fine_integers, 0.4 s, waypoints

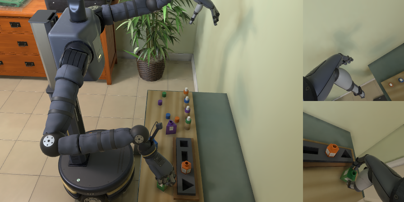R 444 -545 86, 0 0 -100, 82 -57 0, 40, tips 15 19 125, 24 73 126, 6 74 125, -10 40 66, -22 40 60. L 625 76 450, 0 0 -100, -100 0 0, 96, tips 15 12 123, 21 -106 124, 4 -106 125, -13 -107 122, -28 -104 102. Base. Camera 399 -1105 985, -1 75 -66, 100 3 2
44401,-54526,8623,-27836,-14471,7,3963,1498,1909,12454,2392,7314,12565,628,7431,12530,-973,4049,6604,-2172,3952,5962,62511,7594,45031,22221,-22206,-9,9600,1512,1199,12309,2107,-10566,12423,400,-10620,12530,-1251,-10688,12155,-2812,-10439,10221,0,0,0

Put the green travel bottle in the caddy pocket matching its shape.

44326,-54547,8012,-27845,-14468,-6,2902,1555,2712,12261,2347,6589,12472,627,6838,12435,-973,4049,6612,-2158,3954,5971,62506,7598,45036,22220,-22208,-5,9600,1512,1198,12309,2107,-10566,12423,400,-10621,12530,-1251,-10688,12155,-2812,-10439,10221,8,0,0
